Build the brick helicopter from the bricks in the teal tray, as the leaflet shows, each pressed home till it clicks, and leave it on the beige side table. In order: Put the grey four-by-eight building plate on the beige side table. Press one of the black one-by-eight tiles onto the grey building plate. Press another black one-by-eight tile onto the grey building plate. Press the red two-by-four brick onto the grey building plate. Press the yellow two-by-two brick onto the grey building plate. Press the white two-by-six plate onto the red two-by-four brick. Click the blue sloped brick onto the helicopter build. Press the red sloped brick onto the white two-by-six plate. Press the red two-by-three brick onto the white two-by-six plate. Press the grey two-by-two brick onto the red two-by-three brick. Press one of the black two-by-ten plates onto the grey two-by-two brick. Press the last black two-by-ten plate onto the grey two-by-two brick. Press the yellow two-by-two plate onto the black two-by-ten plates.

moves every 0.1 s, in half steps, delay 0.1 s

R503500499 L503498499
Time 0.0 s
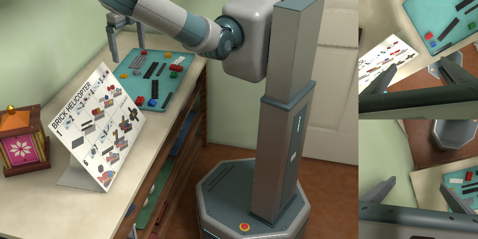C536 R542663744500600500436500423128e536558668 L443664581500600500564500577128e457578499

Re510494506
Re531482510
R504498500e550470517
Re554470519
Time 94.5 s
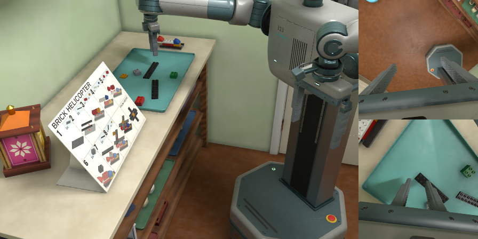C536 R456721692500600500535501406042e467625614 L581664453500600500450500586128e663578437

R480504359498454499500
R481504361498454499500
R479504360500454500500e537488384
R479504360500454500500
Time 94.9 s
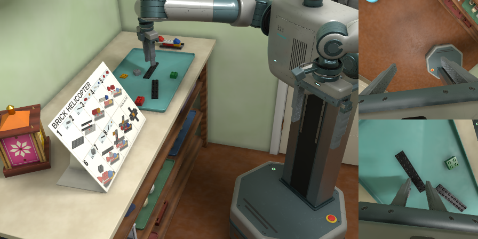C536 R452722668500600500559500419042e471623592 L581664453500600500450500586128e663578437

R479504360498454499500
R481504361498454499500
R481506361498454499500
R479506360500454500500
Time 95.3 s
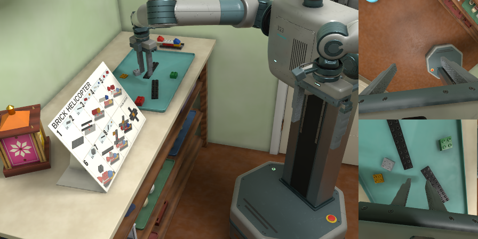C536 R449723644500600500579500438042e479621573 L581664453500600500450500586128e663578437

R479506360500454500500
R480506367499456502500e555500421
R482508380497460501500
R485516404497468501500
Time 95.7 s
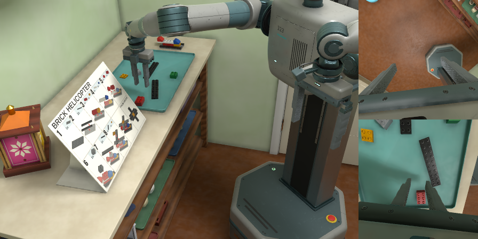C536 R446724623500600501591500459042e489622556 L581664453500600500450500586128e663578437

R490524428498476499500
R496524459
R497514480
hold
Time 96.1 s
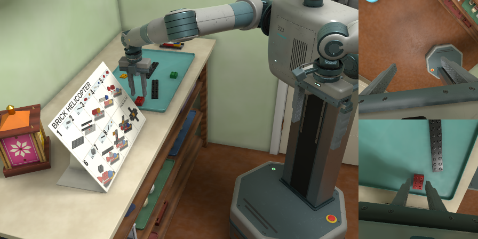C536 R443727606500600501597500477042e495624549 L581664453500600500450500586128e663578437

hold
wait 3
R500500504
R499500506
hold
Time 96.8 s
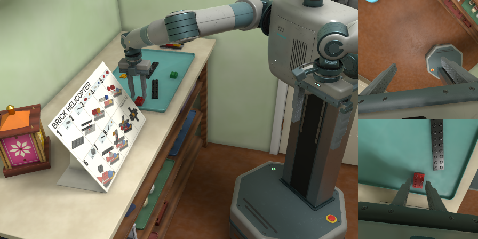C536 R443728605500600500597500477042e495624549 L581664453500600500450500586128e663578437

hold
hold
R503510504500498500500
R503520504
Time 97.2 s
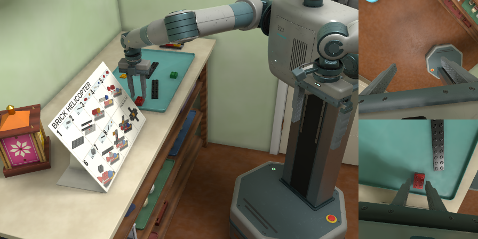C536 R443728606500600500597500477042e495624549 L581664453500600500450500586128e663578437

R503528504
R501530503
R501524503
hold
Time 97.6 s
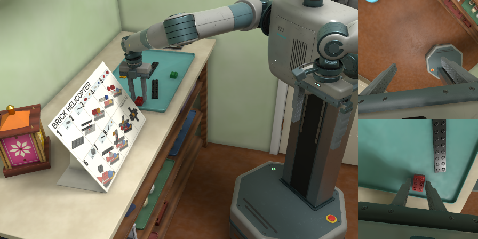C536 R443733606500600500598500478042e494627550 L581664453500600500450500586128e663578437

R501504503
hold
hold
R501500503499500502460
R501500503499500502460
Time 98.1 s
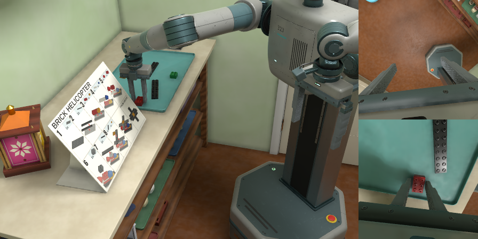C536 R443734606500600500598500478042e493628550 L581664453500600500450500586128e663578437

R501500503500500500466
hold
R503484504
R502456508500498500500
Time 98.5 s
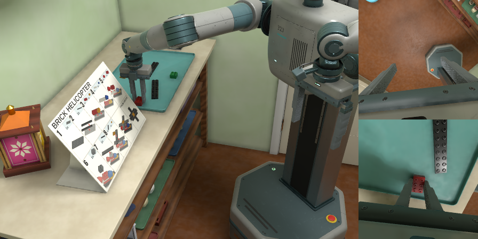C536 R443734606500600500598500478031e493628550 L581664453500600500450500586128e663578437

R506438526500492500500
R515438559500482500500
R524454593498472499500e470458550
R530472620498466499500e453466572
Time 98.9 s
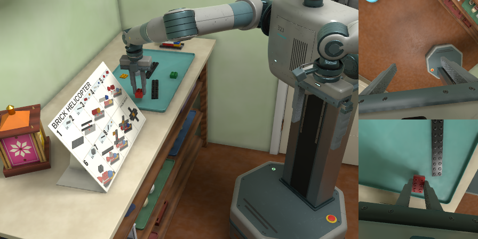C536 R445725611500600501599500484031e494623551 L581664452500600500450500586128e663578437

R531486634498462499500
R534490640500460500500
R534492640502458501500
R536490641502458501500
